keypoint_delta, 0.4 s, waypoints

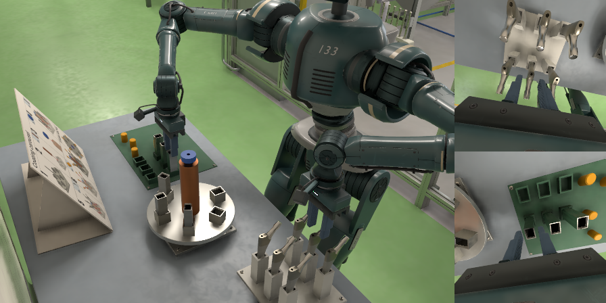R -161 799 1156, 0 100 0, -51 0 86, 32. L 208 727 753, -1 100 -1, -51 0 86, 33. Base. Camera 895, 1 57 82, 100 -1 0

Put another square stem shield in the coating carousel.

R499540500501500499501500499 L500500500499500500501500501 B500500500
